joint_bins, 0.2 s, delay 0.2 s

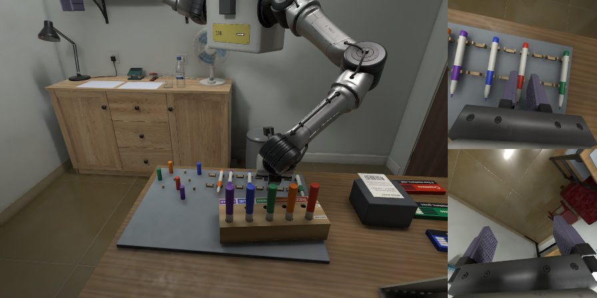R joints 119 46 -106 85 109 -97 37, 565 -313 1306, 0 0 -100, 0 100 0, 94. L joints 38 63 -68 79 105 -87 46, 363 437 857, -49 -42 -77, -64 77 -1, 19. Torso joints 444. Camera 911 791 1279, -62 -63 -47, -71 70 0

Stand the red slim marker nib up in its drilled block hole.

128 128 128 128 128 128 128 255 128 128 128 128 128 128 128 51 128
